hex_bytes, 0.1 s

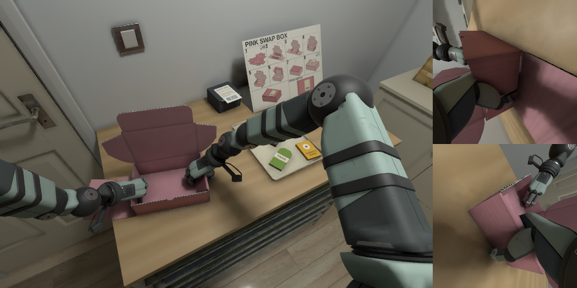R -51 619 384, 0 98 19, -97 5 -24, 44, tips 13 9 104, 17 64 105, 3 67 105, -11 64 102. L -257 617 352, -22 74 63, -97 -11 -22, 0, tips 10 -29 105, 16 -39 104, 3 -42 103, -10 -40 102. Base. Head -14 49. Camera 636, 0 75 66, 100 0 0

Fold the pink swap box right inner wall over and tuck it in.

8118107AE79C7C885293C8038777FF7F37B17FD8007D8800800800800800800800800800800FFF800800800800800800800800800800800800800800800800800
